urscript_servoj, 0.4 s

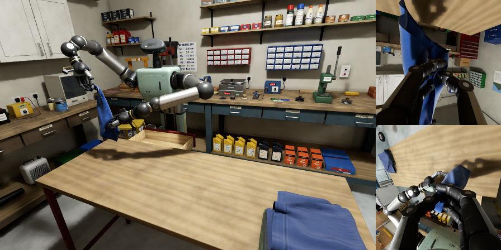R joints 146 26 -131 82 -44 64 -99, 588 -97 1281, 4 50 -87, -7 -86 -50, 0, tips 0 -4 142, 23 5 144, 0 14 147, -23 6 145. L joints 89 49 -101 113 -12 5 -7, 575 -29 1062, 31 -88 -36, 94 33 -1, 0, tips 0 5 145, 23 7 143, 0 -11 149, -23 4 144. Torso joints 722. Base. Camera 1350 852 1463, -84 -40 -37, -41 91 -5
servoj([2.5420, 0.4609, -2.2820, 1.4246, -0.7688, 1.1127, -1.7254]) # right
rq_move(254) # right
set_thumb([0.000, -0.004, 0.142]) # right
set_index([0.023, 0.005, 0.144]) # right
set_middle([0.000, 0.014, 0.147]) # right
set_ring([-0.023, 0.006, 0.145]) # right
servoj([1.5591, 0.8536, -1.7551, 1.9708, -0.2048, 0.0814, -0.1184]) # left
rq_move(255) # left
set_thumb([0.000, 0.005, 0.145]) # left
set_index([0.023, 0.007, 0.143]) # left
set_middle([0.000, -0.011, 0.149]) # left
set_ring([-0.023, 0.004, 0.144]) # left
set_torso([0.722])
set_base([0.000, 0.000, 0.0000])

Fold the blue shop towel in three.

servoj([2.5422, 0.4607, -2.2822, 1.4241, -0.7689, 1.1136, -1.7256]) # right
rq_move(255) # right
set_thumb([0.000, 0.004, 0.138]) # right
set_index([0.023, 0.003, 0.143]) # right
set_middle([0.000, 0.003, 0.144]) # right
set_ring([-0.023, 0.004, 0.143]) # right
set_thumb([0.000, -0.009, 0.137]) # left
set_index([0.023, 0.006, 0.143]) # left
set_middle([0.000, 0.005, 0.143]) # left
set_ring([-0.023, 0.006, 0.143]) # left
